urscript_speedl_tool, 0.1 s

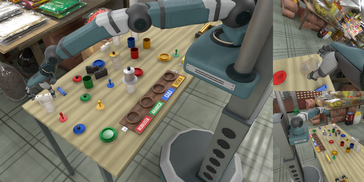R -455 673 649, -2 100 0, -100 -2 -6, 78, tips 15 1 125, 24 94 126, 6 93 125. Base. Camera 775, -3 71 70, 100 5 0

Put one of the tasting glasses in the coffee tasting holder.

speedl(in_tool([0.000, 0.000, 0.000, 0.00, 0.00, 0.00]), a=5)
rq_move(48)
set_thumb([0.000, 0.000, 0.000])
set_index([0.000, 0.000, 0.000])
set_middle([0.000, 0.000, 0.000])
set_base([0.000, 0.000, 0.00])
